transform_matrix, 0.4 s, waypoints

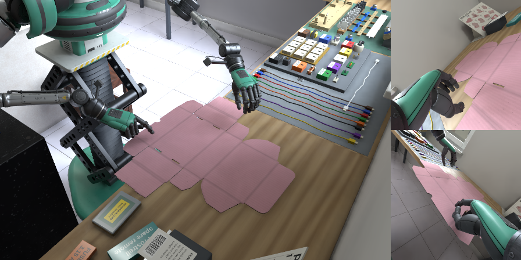R 303 -109 775, 17 18 -97, 86 46 23, 0, tips 33 78 94, 29 109 121, 5 41 64, -10 37 59, -22 38 54. L 543 205 817, 30 -21 -93, -80 47 -37, 36, tips 15 -21 124, 21 -73 126, 4 -72 126, -12 -73 122, -28 -75 109. Base. Camera 942 -649 1535, -43 61 -67, 81 59 2
right matrix: -0.485 0.858 0.168 0.303 0.871 0.457 0.179 -0.109 0.077 0.233 -0.969 0.775; gripper: 0.000; thumb: 0.033 0.078 0.094; index: 0.029 0.109 0.121; middle: 0.005 0.041 0.064; ring: -0.010 0.037 0.059; little: -0.022 0.038 0.054
left matrix: -0.513 -0.803 0.303 0.543 -0.858 0.467 -0.215 0.205 0.031 -0.370 -0.928 0.817; gripper: 0.036; thumb: 0.015 -0.021 0.124; index: 0.021 -0.073 0.126; middle: 0.004 -0.072 0.126; ring: -0.012 -0.073 0.122; little: -0.028 -0.075 0.109
base: 0.000 0.000 0.000

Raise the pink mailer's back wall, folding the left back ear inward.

right matrix: -0.565 0.811 0.152 0.284 0.821 0.534 0.200 -0.078 0.081 0.238 -0.968 0.751; thumb: 0.033 0.078 0.095
left matrix: -0.675 -0.623 0.395 0.553 -0.738 0.553 -0.387 0.206 0.023 -0.552 -0.833 0.816; middle: 0.004 -0.073 0.126; little: -0.027 -0.075 0.109
